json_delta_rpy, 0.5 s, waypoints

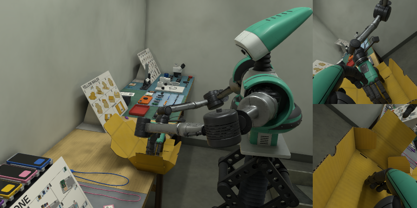R 433 -22 816, 2 3 -100, 7 100 3, 95, tips 15 -8 124, 21 101 125, 4 101 125, -12 102 122, -28 101 104. L 423 148 967, 1 -38 -93, -1 93 -38, 70, tips 15 -5 125, 24 -89 125, 7 -90 125, -10 -40 66, -21 -39 60. Base. Camera 204 1251 1540, 18 -92 -33, -97 -22 6

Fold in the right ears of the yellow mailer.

{"right": {"position": {"x": -2.8, "y": -22.0, "z": 30.1}, "rotation": {"roll": 0.4, "pitch": 0.9, "yaw": -1.4}, "grip": 0.93, "thumb": {"thumb_x": -0.6, "thumb_y": 2.7, "thumb_z": 0.9}, "index": {"index_x": 0.4, "index_y": 0.0, "index_z": 0.2}, "middle": {"middle_x": 0.1, "middle_y": 0.2, "middle_z": -0.1}, "ring": {"ring_x": 0.0, "ring_y": -0.1, "ring_z": 0.0}, "little": {"little_x": -0.1, "little_y": 0.5, "little_z": 0.0}}, "left": {"position": {"x": 8.7, "y": -46.5, "z": 5.4}, "rotation": {"roll": 12.2, "pitch": 0.2, "yaw": 2.3}, "index": {"index_x": 0.0, "index_y": 0.0, "index_z": 0.8}, "middle": {"middle_x": -0.9, "middle_y": 0.2, "middle_z": 0.0}, "ring": {"ring_x": 0.0, "ring_y": 0.0, "ring_z": 0.1}, "little": {"little_x": 0.3, "little_y": 0.0, "little_z": 0.1}}}
